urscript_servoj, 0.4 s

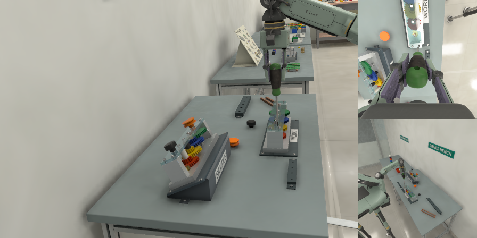R joints -70 119 64 88 59 114 -99, 651 137 279, 0 0 -100, -92 38 0, 33. Torso joints 604. Base. Camera 915 1337 568, 5 -95 -32, -99 -2 -11
servoj([-1.2265, 2.0846, 1.1141, 1.5290, 1.0263, 1.9855, -1.7211])
rq_move(186)
set_torso([0.604])
set_base([0.000, 0.000, 0.0000])

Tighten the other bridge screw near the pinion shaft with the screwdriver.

servoj([-1.2334, 2.0812, 1.1077, 1.5385, 1.0252, 1.9869, -2.0213])
rq_move(254)
